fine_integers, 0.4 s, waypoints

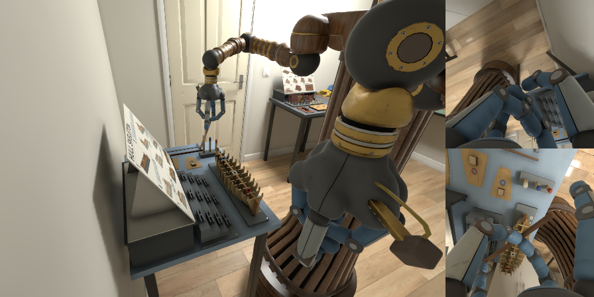R 467 -393 247, 5 12 -99, -88 48 2, 0, tips 0 -8 164, 117 0 177, 0 10 164, -117 0 177. L 581 410 357, -1 0 -100, 94 35 -1, 6, tips 0 18 167, -25 0 113, -1 -7 177, 15 0 151. Base. Camera 812 544 645, -36 -80 -49, -92 39 4
46656,-39309,24720,-15483,26146,1193,0,0,-831,16352,11672,11,17708,-15,985,16350,-11656,2,17679,58109,41030,35670,-17894,-25711,9,556,0,1777,16695,-2518,9,11296,-53,-739,17739,1513,31,15145,0,0,0

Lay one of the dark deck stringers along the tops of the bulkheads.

46858,-28540,24720,-17971,24334,1433,0,0,320,15302,11719,10,17662,-17,-854,14800,-11705,2,17626,58099,41076,35680,-17758,-25826,9,360,0,1563,16476,-2630,0,11346,-41,-812,17669,1849,31,14867,38,6,1
